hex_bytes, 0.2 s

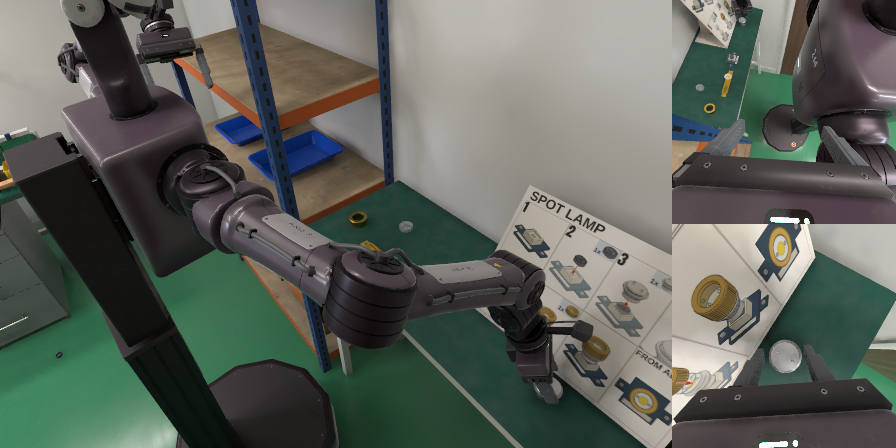R 309 779 442, 40 91 -14, -35 0 -94, 56. L -377 339 933, 27 80 -54, -81 -12 -58, 110. Base. Camera 1621, -7 63 77, 99 11 0

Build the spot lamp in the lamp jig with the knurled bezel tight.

80480282C8008008007CE800800800800800800000800800800
